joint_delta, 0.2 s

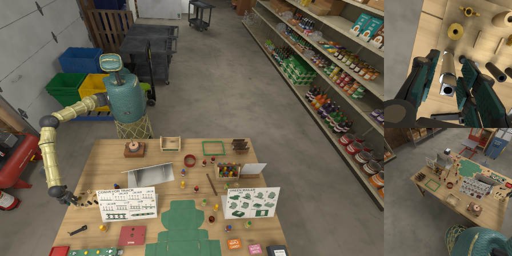R joints 116 33 20 66 -40 -57 15, 899 -501 107, -1 0 -100, 21 98 0, 36. Torso joints 704. Base. Camera 1571 180 1518, -61 25 -75, 31 95 6

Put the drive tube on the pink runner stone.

R496506512498488495505500 B500500500
